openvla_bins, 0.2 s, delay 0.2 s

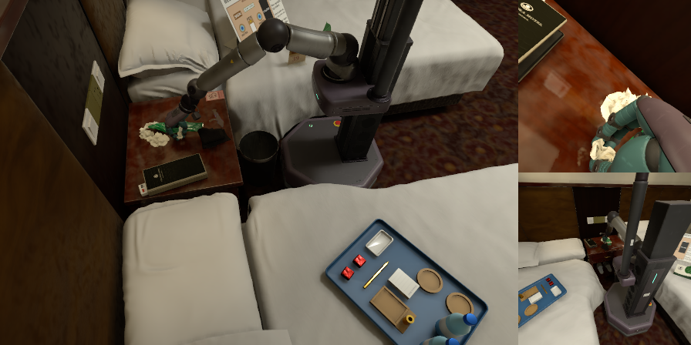R -332 -150 1323, 1 59 81, -96 23 -16, 8, tips 16 33 124, 23 56 126, 6 56 125, -10 40 66, -21 39 59. Base. Camera 1546, -1 -59 -80

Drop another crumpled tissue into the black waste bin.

128 128 128 128 128 128 0 128 130 128 128 125 128 128 125 128 128 128 128 128 128 128 128 128 128
